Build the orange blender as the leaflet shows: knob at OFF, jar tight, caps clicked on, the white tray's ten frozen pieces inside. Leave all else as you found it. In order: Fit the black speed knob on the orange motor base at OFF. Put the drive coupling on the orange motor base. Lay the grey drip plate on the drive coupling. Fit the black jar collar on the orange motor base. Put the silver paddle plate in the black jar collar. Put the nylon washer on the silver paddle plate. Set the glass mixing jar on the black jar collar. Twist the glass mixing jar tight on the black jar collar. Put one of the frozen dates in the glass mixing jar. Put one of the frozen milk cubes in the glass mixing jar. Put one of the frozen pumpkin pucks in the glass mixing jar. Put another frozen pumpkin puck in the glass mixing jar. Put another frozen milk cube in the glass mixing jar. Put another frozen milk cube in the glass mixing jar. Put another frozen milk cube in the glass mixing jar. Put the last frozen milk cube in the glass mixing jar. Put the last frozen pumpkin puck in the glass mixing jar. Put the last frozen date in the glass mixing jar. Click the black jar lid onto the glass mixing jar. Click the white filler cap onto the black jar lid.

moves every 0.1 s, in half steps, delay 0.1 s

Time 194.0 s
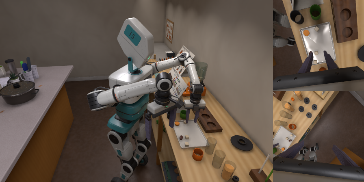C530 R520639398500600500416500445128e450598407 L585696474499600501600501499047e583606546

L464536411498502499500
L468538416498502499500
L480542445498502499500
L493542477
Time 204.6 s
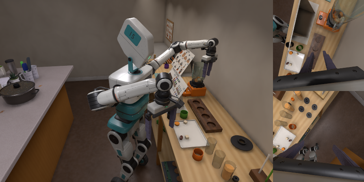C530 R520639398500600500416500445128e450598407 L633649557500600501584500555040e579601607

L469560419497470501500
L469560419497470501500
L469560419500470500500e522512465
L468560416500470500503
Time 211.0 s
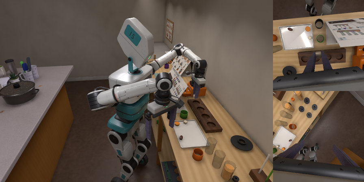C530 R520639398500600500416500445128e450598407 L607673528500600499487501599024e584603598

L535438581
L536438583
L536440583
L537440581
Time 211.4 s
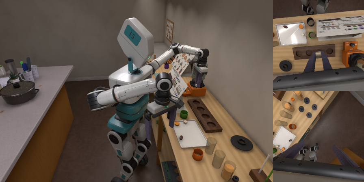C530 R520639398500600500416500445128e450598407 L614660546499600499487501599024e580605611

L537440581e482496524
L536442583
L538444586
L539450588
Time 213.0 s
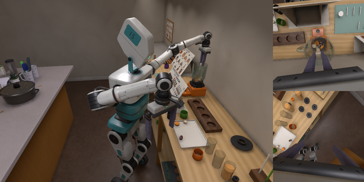C530 R520639398500600500416500445128e450598407 L647651621499600500487500599024e577610618

L503586503501500498513
L501574498
L501556498
L500530500
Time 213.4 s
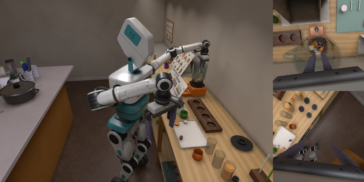C530 R520639398500600500416500445128e450598407 L647667622500600501487499599024e575619626

hold
hold
hold
L500500500
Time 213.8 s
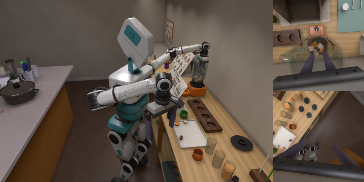C530 R520639398500600500416500445128e450598407 L647671622500600500487500599037e574621627

hold
hold
hold
L500476500
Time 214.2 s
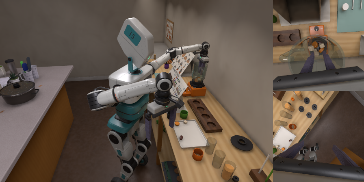C530 R520639398500600500416500445128e450598407 L647671622500600500487500599037e574621627

L500448500
L501420498
L500404494
L496402480502502501500
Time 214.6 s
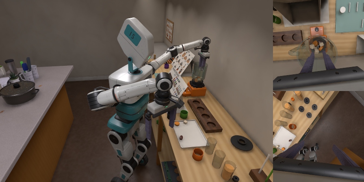C530 R520639398500600500416500445128e450598407 L647661623500600500487500599037e576616624

L490410459502506501503
L485434434500516500500
L482460412500526500500e494472487
L479480401499530502500e492478491
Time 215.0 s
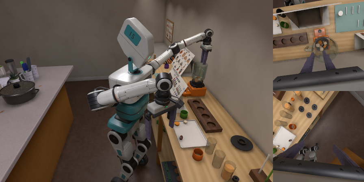C530 R520639398500600500416500445128e450598407 L645642614500600500493500600037e578607616

L476488398499528502500
L477494396500528500500
L477496396500528500504
L474500397497528501500
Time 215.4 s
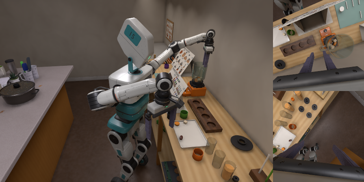C530 R520639398500600500416500445128e450598407 L640638589500600501518499598044e577603614

L472508398497530501500
L467518401500530500500e506492481
L464526404499530502500e506494483
L462534408497530501500e509500486
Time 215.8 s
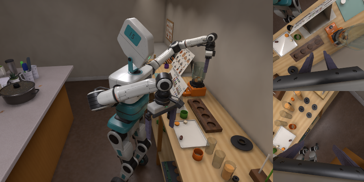C530 R520639398500600500416500445128e450598407 L633641567500600502539498592044e578602609

L459544413497530501503e507504490
L456554421498530499500
L454560428498530499500
L452568434497530501500
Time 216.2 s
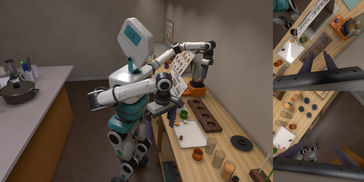C530 R520639398500600500416500445128e450598407 L624651548501600501559498580046e580602606

L452572440497528501500
L451574444497528501500
L450576446499528502500e512510483
L450576446500526500500
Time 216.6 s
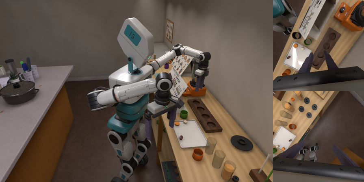C530 R520639398500600500416500445128e450598407 L613667535500600501576499566047e583606604

L453576445498526499503
L453576445497528501500
L450576446499528502500
L450576446500526500500
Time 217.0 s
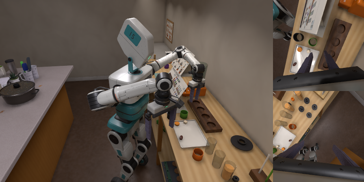C530 R520639398500600500416500445128e450598407 L602684523500600501587499548050e587608597

L450576446498526499500e517512447
L452576447497528501500e515514442
L455574450497526501500
L471564467498516499500
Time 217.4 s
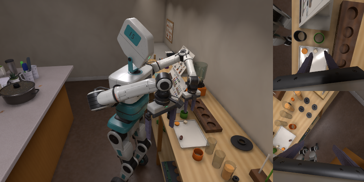C530 R520639398500600500416500445128e450598407 L593699513500600501595499532050e591611584

L487550487500506500500
L497528497
hold
L500500500498500499500
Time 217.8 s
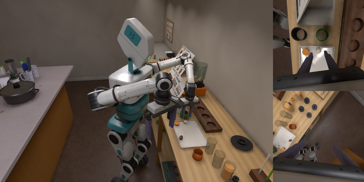C530 R520639398500600500416500445128e450598408 L588710508500600501597500525050e593615577

hold
hold
hold
hold
L503512499500498500500
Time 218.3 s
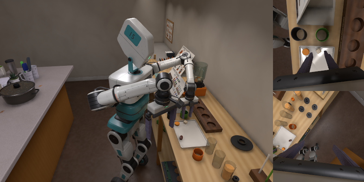C530 R520639398500600500416500445128e450598408 L588710508500600500597500525050e593615578

L503528499500494500500
L501544498499494502500
L501552498499494502500
L500546500
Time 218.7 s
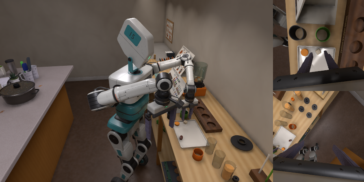C530 R520639398500600500416500445128e450598407 L589714508500600500596500527050e594618577

L500532500
L500522500
L501514498498500499470
L500510500
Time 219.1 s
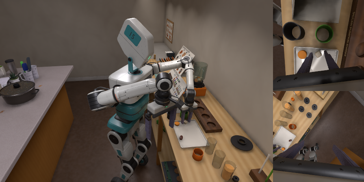C530 R520639398500600500416500445128e450598407 L589723508499600500596500529050e595622575

hold
hold
hold
hold
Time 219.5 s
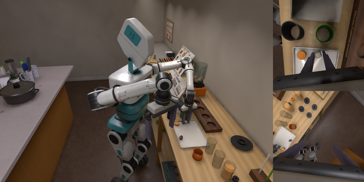C530 R520639398500600500416500445128e450598407 L589725508500600500596501529032e595623575

hold
hold
L502476501500500500507
L505448504e493468515
L515426519
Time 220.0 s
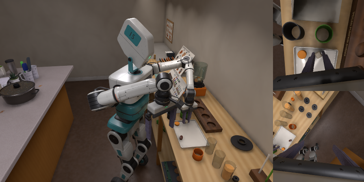C530 R520639398500600500416500445128e450598407 L589721508500600499596501529031e595622576

L529414534
L536410545502500501500
L537410548
L539410548
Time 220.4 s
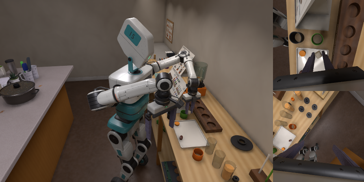C530 R520639398500600500416500445128e450598407 L594705514500600499596501529032e592614586

L539412548
L540412546e478476541
L539412548
L539412548
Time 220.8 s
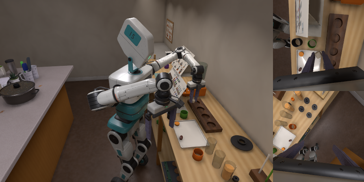C530 R520639398500600500416500445128e450598407 L604682526500600499596501529032e587610598

L539412548
L542412547
L540412546
L540412546e485476508
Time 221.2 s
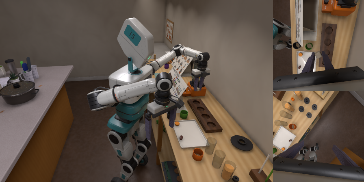C530 R520639398500600500416500445128e450598407 L613663537499600499596501529032e584607605

L539412548e485474501
L540414553e485476500
L541418555
L541426563
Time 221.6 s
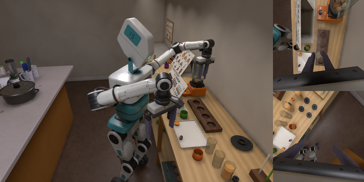C530 R520639398500600500416500445128e450598407 L621643548499600499596501529032e581602606

L539436574
L538448586e479474506
L535460593e470464509
L531476598e472474516
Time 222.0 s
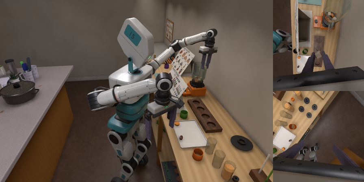C530 R520639398500600500416500445128e450598407 L629631563499600499596501529032e578598606

L530492602e481490521
L527508605e487504527
L523518604e490518532
L519526603e493522534
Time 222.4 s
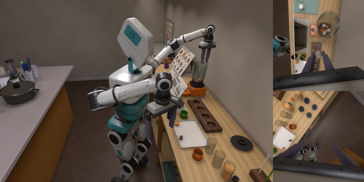C530 R520639398500600500416500445128e450598407 L636629588499600499596501529032e573595610

L518530602
L518532602
L516536600
L515548591e506542527
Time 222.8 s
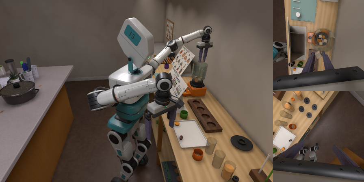C530 R520639398500600500416500445128e450598407 L640636610500600499596501529032e572600617

L513560576e509556530
L510574554e503564537
L505584531
L502588513
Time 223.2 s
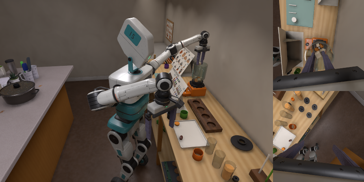C530 R520639398500600500416500445128e450598407 L642648624499600500596501529032e574612624

L501586503500500500512
L501574498
L501556498
L500530500
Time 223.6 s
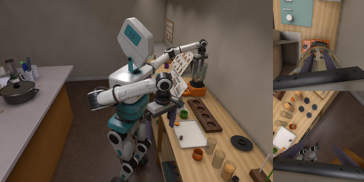C530 R520639398500600500416500445128e450598407 L642666626499600501596501529040e571622631

hold
hold
hold
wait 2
L500476500
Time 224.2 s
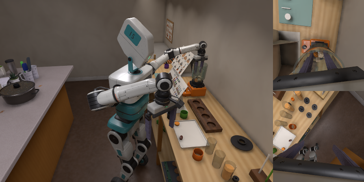C530 R520639398500600500416500445128e450598407 L642670626499600500596500529044e571624632

L500450500
L499424497
L497406495
L491402482e507440466
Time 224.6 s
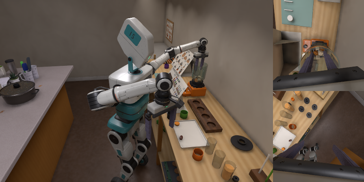C530 R520639398500600500416500445128e450598407 L642663626499600500596500529044e572620629

L482410465500502500503e492432472
L468432443e475442492
L456456427500502500500e468462509
L449476416e470478516
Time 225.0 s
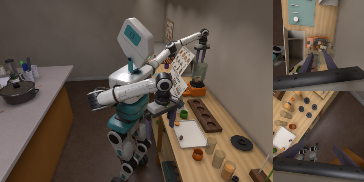C530 R520639398500600500416500445128e450598407 L638641618500600500596500528047e571607624

L448488412499504502500e479488512
L447492409e487492508
L448492408499502502503
L448492408498502499500
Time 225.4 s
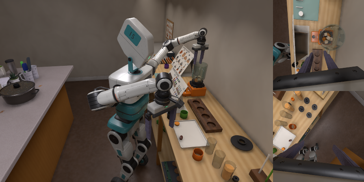C530 R520639398500600500416500445128e450598407 L627637600500600501597500526047e565603627

L450492408497504501500e505496491
L450490408497504501500e514496483
L450492406497502501503e517496478
L448492408497502501500e521496475
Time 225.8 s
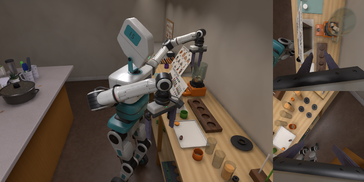C530 R520639398500600500416500445128e450598407 L616635580500600501597500524050e566601625

L448494408499504502500e525494468
L448502408
L450512408497504501503
L451522411
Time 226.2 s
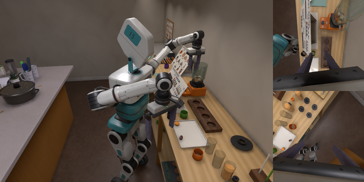C530 R520639398500600500416500445128e450598407 L604634560500600501598500522053e570598618

L452534413497504501500
L454546416e510482463
L458558421498504499500e509484465
L462568429
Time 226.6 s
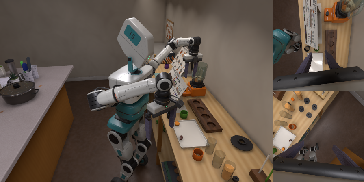C530 R520639398500600500416500445128e450598407 L594641541500600501598500520056e573594610

L466576436497504501500
L470584444
L472590449497504501500
L475592454e520508464
